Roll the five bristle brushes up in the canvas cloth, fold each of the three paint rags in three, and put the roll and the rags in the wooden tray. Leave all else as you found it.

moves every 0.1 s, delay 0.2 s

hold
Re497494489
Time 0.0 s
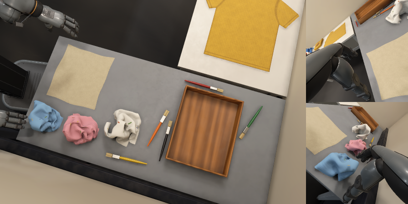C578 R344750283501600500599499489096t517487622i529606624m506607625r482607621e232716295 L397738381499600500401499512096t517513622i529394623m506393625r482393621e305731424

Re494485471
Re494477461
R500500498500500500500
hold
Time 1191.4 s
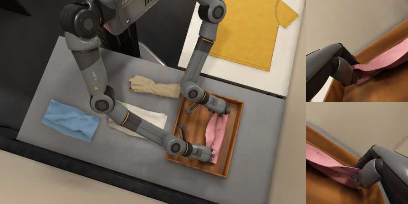C578 R569773248545589492585454472000t518531623i524548624m506548625r487547621e454712297 L584778293541589479415546528002t516465622i524451624m506442622r487452621e562710391

R489508503500500502500 L493505502
R490508504500500502500 L493505503500500501500
R490508504 L494504503501500502500
R490507503501500502500 L495503501
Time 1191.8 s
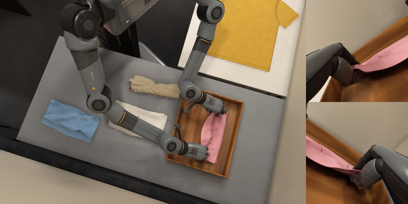C578 R564778250543590493586457472000t518531623i524548624m506548625r487547621e450713297 L580781294539590480414544528002t516465622i524451624m506442622r487452621e561712391

R491506503501500502500 L496503501501500502500
R492505503501500502500 L496503501501500502500
R493504502 L497502501500500502500
R495502502500500501500 L498501501
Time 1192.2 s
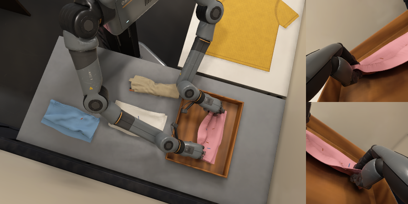C578 R560780251541591494587459472000t518531623i524548624m506548625r487547621e447714297 L578782295537591481413541529002t516465622i524451624m506442622r487452621e560712392

hold
hold
hold
R500501500502500505500t501519493i499489495m500496496r500503501 L500501500502500505500t503484494i499512495m500499500r500497500
R501502500503499510500t500504498i501508501m500512500r499512501 L500502500504500510500t502500500i501494501m500489502r499489501
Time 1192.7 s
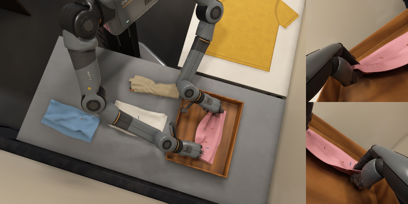C578 R558782252540592494587460472000t518531623i524548624m506548625r487547621e445713297 L577783295535592481413539529002t516465622i524451624m506442622r487452621e560713392

R502502500504500513500t499485501i502525502m500527501r497530502 L501503500504499513500t501519502i503473502m500482503r497471502e507495501
R501502499505500514500t499477501i503533500m500529501r497530500 L502503500504499514500t501526502i503468501m500479502r497469501
R501501498505500513500t499478501i503527499m500520499r498520499 L502501499504500513500t500524501m500484500r498479499
R501500498504500512500m500513499r499510498 L502500499504501511500i501486498r499491498
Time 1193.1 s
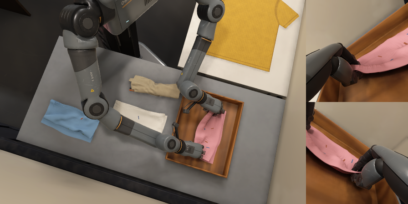C578 R558783253528596498592473471011t518531622i524557625m506560625r486561623e449703288 L577784295523596485408527530014t517468622i524444626m506432624r486440623e562712393

R501500499503500509500t500494500r499506499 L502500500503500508500t500508500r500495498
R501499498502500507500t500498500r500504499 L501499499502500506500t500502500m500499500
R501500500501500505500 L501499499502500504500r500498500
R501499500501500503500t500501500 L502499500501500503500t500498500
